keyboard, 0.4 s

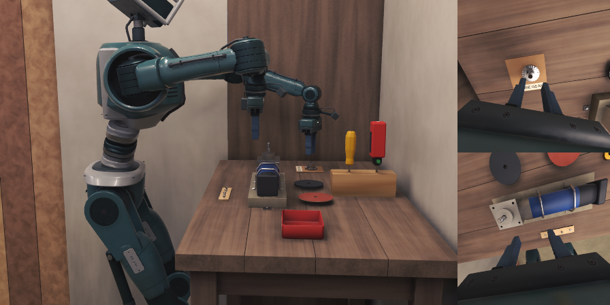R 83 268 1747, 0 100 0, -8 0 -100, 55. L 299 373 2023, 0 100 0, -45 0 -89, 32. Base. Camera 448, 0 18 98, 100 0 0

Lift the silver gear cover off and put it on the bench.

R> d40 f10 w55
